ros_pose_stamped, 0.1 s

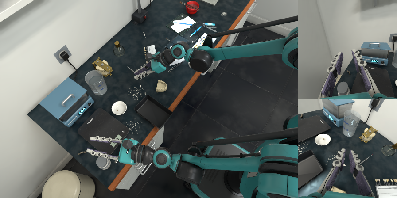R 804 26 125, 60 48 -64, 62 -78 0, 15. L 692 415 214, 90 44 -6, 44 -89 10, 30. Camera 415 401 887, 30 -34 -89, -80 -60 -4
right_pose: {position: {x: 0.8044, y: 0.0257, z: 0.1247}, orientation: {x: -0.856, y: -0.298, z: -0.399, w: 0.141}}
right_gripper: {position: 0.0146}
left_pose: {position: {x: 0.6925, y: 0.4147, z: 0.2145}, orientation: {x: -0.701, y: -0.201, z: -0.674, w: 0.119}}
left_gripper: {position: 0.0305}

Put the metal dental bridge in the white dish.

right_pose: {position: {x: 0.8047, y: 0.0257, z: 0.1244}, orientation: {x: -0.856, y: -0.298, z: -0.399, w: 0.140}}
left_pose: {position: {x: 0.7243, y: 0.4247, z: 0.1843}, orientation: {x: -0.724, y: -0.278, z: -0.614, w: 0.147}}
